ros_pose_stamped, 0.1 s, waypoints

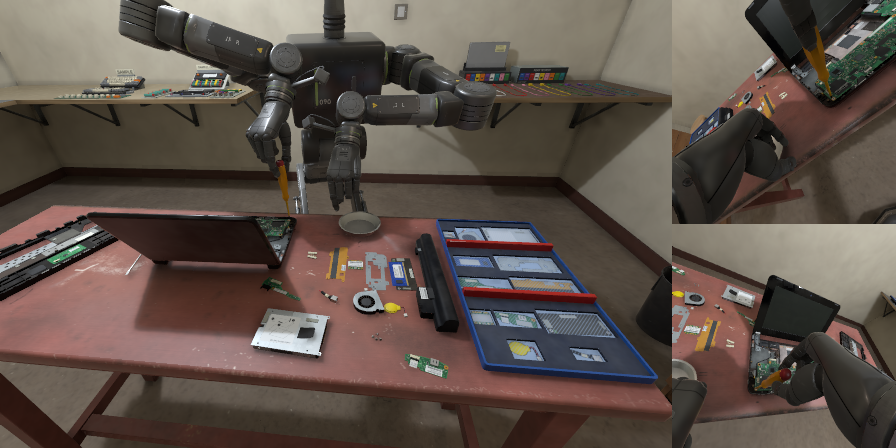R 460 -192 147, 7 9 -99, 77 -63 0, 8, tips 15 29 125, 15 60 126, 7 45 63, -10 43 56, -22 41 51. L 450 -63 43, 0 0 -100, -94 33 0, 9, tips 15 -30 125, 15 -64 126, 6 -43 75, -10 -40 66, -21 -39 60. Base. Camera 1098 -164 399, -83 12 -54, 16 99 -2
right_pose: {position: {x: 0.4605, y: -0.1921, z: 0.1467}, orientation: {x: -0.902, y: -0.427, z: -0.053, w: 0.025}}
right_gripper: {position: 0.0081}
right_thumb: {thumb_x: 0.0151, thumb_y: 0.0294, thumb_z: 0.1245}
right_index: {index_x: 0.0154, index_y: 0.0600, index_z: 0.1261}
right_middle: {middle_x: 0.0067, middle_y: 0.0450, middle_z: 0.0628}
right_ring: {ring_x: -0.0100, ring_y: 0.0432, ring_z: 0.0559}
right_little: {little_x: -0.0220, little_y: 0.0415, little_z: 0.0513}
left_pose: {position: {x: 0.4498, y: -0.0626, z: 0.0427}, orientation: {x: 0.577, y: -0.816, z: 0.000, w: 0.001}}
left_gripper: {position: 0.0093}
left_thumb: {thumb_x: 0.0153, thumb_y: -0.0296, thumb_z: 0.1247}
left_index: {index_x: 0.0150, index_y: -0.0643, index_z: 0.1258}
left_middle: {middle_x: 0.0063, middle_y: -0.0434, middle_z: 0.0747}
left_ring: {ring_x: -0.0097, ring_y: -0.0401, ring_z: 0.0664}
left_little: {little_x: -0.0208, little_y: -0.0392, little_z: 0.0597}
base: {forward: 0.0000, left: 0.0000, turn_left: 0.000}

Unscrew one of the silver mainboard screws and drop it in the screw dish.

right_pose: {position: {x: 0.4565, y: -0.1906, z: 0.1473}, orientation: {x: -0.996, y: -0.070, z: -0.053, w: -0.001}}
right_gripper: {position: 0.0000}
right_thumb: {thumb_x: 0.0161, thumb_y: 0.0391, thumb_z: 0.1222}
right_index: {index_x: 0.0168, index_y: 0.0497, index_z: 0.1231}
right_middle: {middle_x: 0.0066, middle_y: 0.0451, middle_z: 0.0632}
right_ring: {ring_x: -0.0102, ring_y: 0.0425, ring_z: 0.0565}
right_little: {little_x: -0.0216, little_y: 0.0415, little_z: 0.0513}
left_pose: {position: {x: 0.4495, y: -0.0622, z: 0.0430}, orientation: {x: 0.575, y: -0.818, z: 0.002, w: 0.005}}
left_thumb: {thumb_x: 0.0154, thumb_y: -0.0292, thumb_z: 0.1243}
left_index: {index_x: 0.0156, index_y: -0.0646, index_z: 0.1259}
left_middle: {middle_x: 0.0061, middle_y: -0.0435, middle_z: 0.0742}
left_ring: {ring_x: -0.0098, ring_y: -0.0395, ring_z: 0.0658}
left_little: {little_x: -0.0211, little_y: -0.0392, little_z: 0.0580}
base: {forward: 0.0001, left: 0.0004, turn_left: 0.001}
